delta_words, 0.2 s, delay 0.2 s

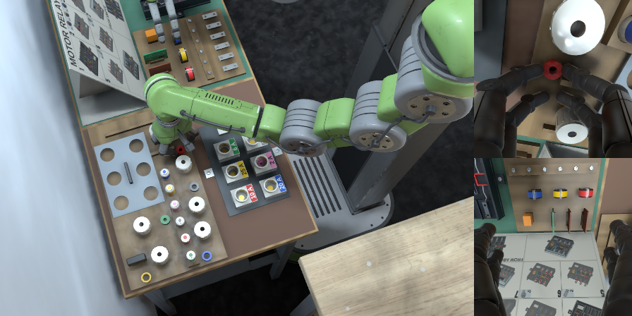R -178 1053 806, 0 100 0, 33 0 -94, 126, tips 18 -74 147, 18 74 147, -18 74 147, -18 -74 147. L -147 1239 538, 0 100 -1, -82 0 -57, 19, tips 18 17 146, 18 -18 146, -18 -11 144, -18 12 144. Base. Camera 1261, 1 93 37, 100 -1 0

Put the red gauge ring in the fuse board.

R right 0 L up 4 tipaway 0 close 15t500495498i500509497m500502499r500498499 B500500500
